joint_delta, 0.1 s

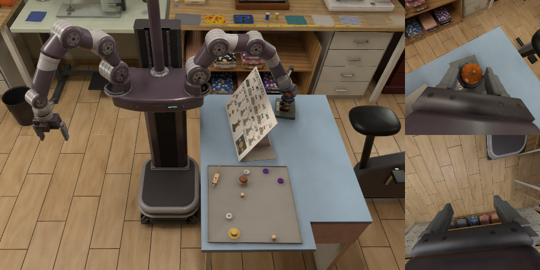R joints 43 13 27 102 0 38 -43, 322 -432 248, 0 0 -100, 0 100 0, 94. L joints 98 31 52 65 -90 25 -55, -103 693 142, -48 41 -77, 65 76 0, 58. Torso joints 805. Base. Camera 1305 184 1374, -66 2 -75, 1 100 1

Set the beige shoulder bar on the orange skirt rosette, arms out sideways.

L500493490512510500489500 B500500500
